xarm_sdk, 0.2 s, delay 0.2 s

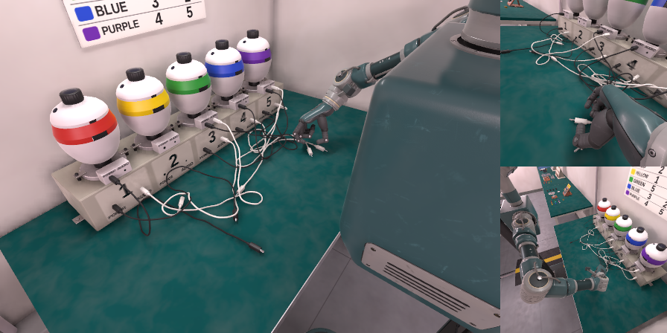R 393 -393 32, -25 37 -90, 83 56 0, 20, tips 17 22 107, 17 70 108, 6 44 74, -10 40 66, -21 39 59. Base. Camera 63 287 538, 51 -59 -62, -77 -64 -3
arm.set_servo_cartesian([392.9, -393.2, 32.0, -179.8, -26.3, 124.0])
arm.set_gripper_position(176)
arm.move_thumb(16.7, 22.2, 106.8)
arm.move_index(16.8, 70.4, 108.0)
arm.move_middle(6.1, 43.7, 74.5)
arm.move_ring(-10.2, 40.0, 66.3)
arm.move_little(-21.3, 38.6, 59.4)
base.move(0.0, 0.0, 0.0)

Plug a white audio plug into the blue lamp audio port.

arm.set_servo_cartesian([393.2, -393.8, 14.4, -179.8, -28.0, 119.4])
arm.set_gripper_position(141)
arm.move_thumb(17.1, 24.7, 106.3)
arm.move_index(17.6, 67.0, 108.0)
arm.move_middle(6.0, 43.9, 75.1)
arm.move_ring(-10.2, 39.7, 66.9)
arm.move_little(-21.7, 38.6, 59.2)
base.move(0.1, 0.0, 0.0)
